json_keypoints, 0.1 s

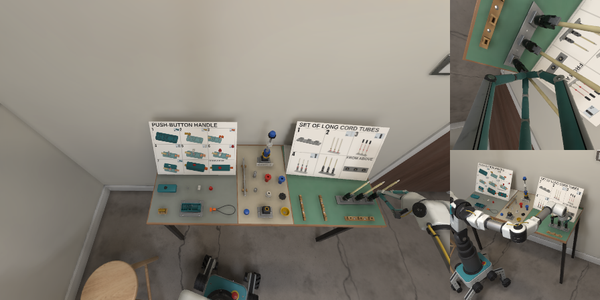R 675 -555 112, 50 16 -85, 81 26 53, 1, tips 0 -3 199, 6 5 200, -7 6 200. Base. Camera 140 14 1013, 51 17 -84, 32 -95 0
{"arm": {"points": [614.9, -573.7, 214.3, 666.8, -557.6, 106.8, 683.7, -552.2, 117.8], "thumb": [0.0, -3.2, 198.8], "index": [6.4, 5.4, 199.8], "middle": [-7.1, 5.5, 199.9]}, "base": [0.0, 0.0, 0.000]}

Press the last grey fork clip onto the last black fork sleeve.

{"arm": {"points": [611.6, -575.5, 229.9, 656.5, -561.4, 118.1, 685.1, -552.4, 136.2], "thumb": [0.0, -16.0, 199.3], "index": [13.8, 7.8, 199.2], "middle": [-13.7, 8.4, 199.3]}, "base": [-0.1, -0.1, 0.000]}
